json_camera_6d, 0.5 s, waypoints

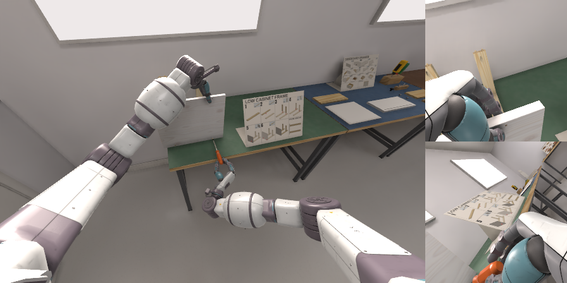R 51 124 890, -25 -69 68, 96 -28 7, 17, tips 21 37 154, 34 75 155, 9 73 154. L -22 -230 817, 34 58 74, 26 70 -67, 12, tips 22 -45 152, 33 -78 154, 9 -78 154. Base. Head 2 46. Camera 1536, 0 -70 -72
{"right": {"position": [0.051, 0.124, 0.890], "rotation": [-0.140, -0.666, -0.733, 0.957, -0.281, 0.072], "gripper": 0.017, "thumb": [0.021, 0.037, 0.154], "index": [0.034, 0.075, 0.155], "middle": [0.009, 0.073, 0.154]}, "left": {"position": [-0.022, -0.230, 0.817], "rotation": [0.904, -0.420, -0.081, 0.264, 0.696, -0.668], "gripper": 0.012, "thumb": [0.022, -0.045, 0.152], "index": [0.033, -0.078, 0.154], "middle": [0.009, -0.078, 0.154]}, "base": [0.000, 0.000, 0.000], "head": [0.036, 0.802]}

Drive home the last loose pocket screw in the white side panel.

{"right": {"position": [0.050, 0.124, 0.889], "rotation": [-0.140, -0.672, -0.727, 0.957, -0.280, 0.074], "gripper": 0.000, "thumb": [0.024, 0.059, 0.147], "index": [0.032, 0.065, 0.151], "middle": [0.009, 0.065, 0.150]}, "left": {"position": [-0.022, -0.227, 0.819], "rotation": [0.905, -0.419, -0.077, 0.264, 0.693, -0.671], "gripper": 0.000, "thumb": [0.023, -0.067, 0.144], "index": [0.031, -0.064, 0.150], "middle": [0.008, -0.065, 0.148]}, "base": [0.000, 0.000, 0.000], "head": [0.037, 0.802]}
